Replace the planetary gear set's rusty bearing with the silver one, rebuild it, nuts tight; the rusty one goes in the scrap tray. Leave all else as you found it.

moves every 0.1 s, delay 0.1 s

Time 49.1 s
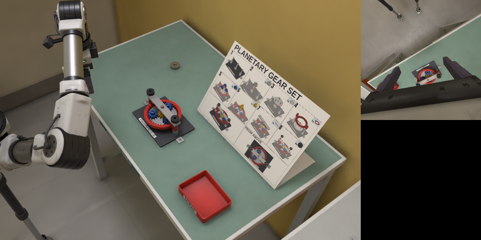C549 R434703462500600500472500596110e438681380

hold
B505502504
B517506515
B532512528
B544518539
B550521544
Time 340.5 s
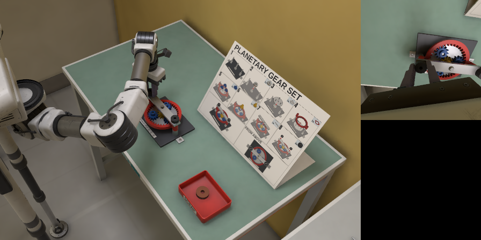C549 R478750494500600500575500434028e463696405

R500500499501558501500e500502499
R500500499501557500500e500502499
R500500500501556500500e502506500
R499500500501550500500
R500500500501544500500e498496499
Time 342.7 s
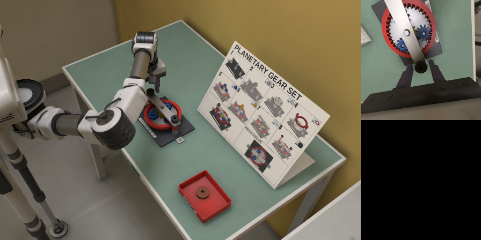C549 R478749494501600500411500455042e461692405

R499474500
R498471498500500500540
R493471495500500500540
R486471490500500500540e490491492
R477474484500500500540
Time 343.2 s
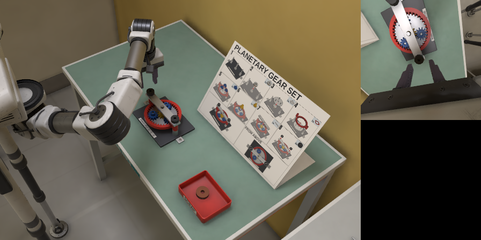C549 R476736492501600500410501455042e458687405

R471478479500500500540
R473483481500500501540
R479488485499500501530
R489494492
hold
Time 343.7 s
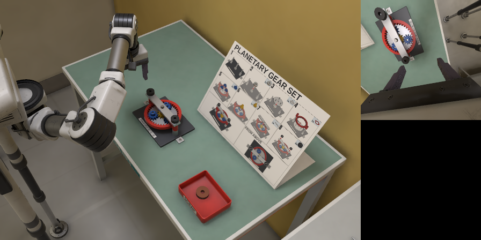C549 R464727484501600500410501456087e451683396

R499500500
hold
hold
hold
hold
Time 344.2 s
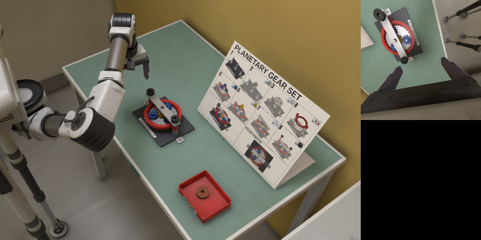C549 R463727484500600500410500455100e450683396

hold
hold
hold
hold
hold
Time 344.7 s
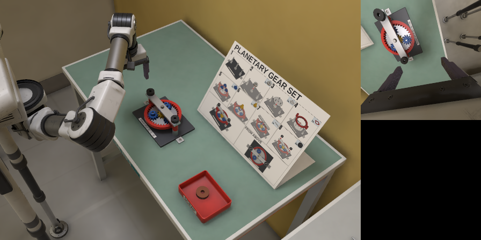C549 R464727484500600500410500455100e450683396

done
